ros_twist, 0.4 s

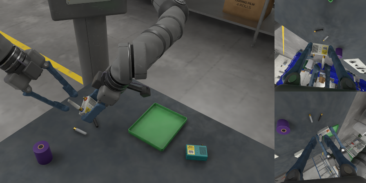R 581 -129 161, 7 60 -80, -67 62 41, 29. L 574 -67 111, -38 -41 -83, 89 -40 -21, 59. Camera 1153 -84 653, -74 20 -65, 26 97 1

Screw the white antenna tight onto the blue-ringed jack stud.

right_twist: {linear: {x: -0.032, y: -0.174, z: 0.109}, angular: {x: -0.01, y: 0.01, z: -0.01}}
right_gripper: {position: 0.100}
left_twist: {linear: {x: 0.069, y: 0.035, z: -0.018}, angular: {x: 0.12, y: -0.63, z: -0.46}}
left_gripper: {position: 0.045}
